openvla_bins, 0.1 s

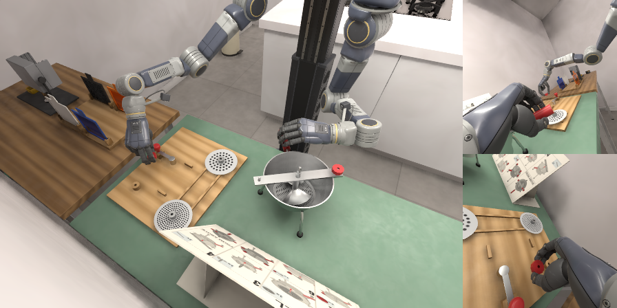R -274 5 828, 5 65 75, 12 75 -66, 23, tips 15 29 124, 24 66 126, 7 66 125, -10 41 57, -21 40 52. L 173 -59 784, -67 27 70, 74 34 58, 18, tips 16 -31 124, 22 -63 125, 4 -63 125, -12 -62 122, -27 -60 109. Base. Camera 710, -5 -65 -76

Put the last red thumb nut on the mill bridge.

143 128 117 128 122 121 21 128 128 128 128 128 128 128 128 128 128 128 128 128 128 128 128 128 128 128 128 128 6 128 128 128 128 128 128 128 128 128 128 128 128 128 128 128 128 128 128
